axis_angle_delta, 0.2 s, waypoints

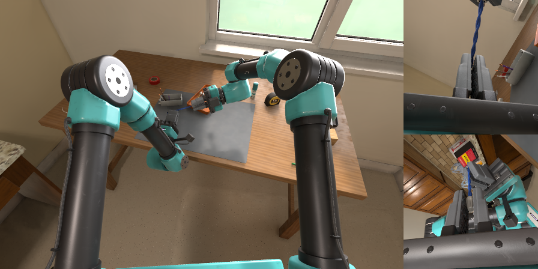R 678 -8 154, -17 96 -23, -32 -27 -91, 11. L 655 80 130, 89 -26 37, 34 -16 -93, 5. Camera 48 -4 696, 66 -3 -75, -5 -100 0

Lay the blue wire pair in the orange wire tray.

right position: 0.0 -0.1 0.0; rotation: -0.02 1.00 0.00 0.5; gripper: 0.0
left position: 0.0 0.1 0.0; rotation: -0.56 -0.56 0.62 0.4; gripper: 0.0
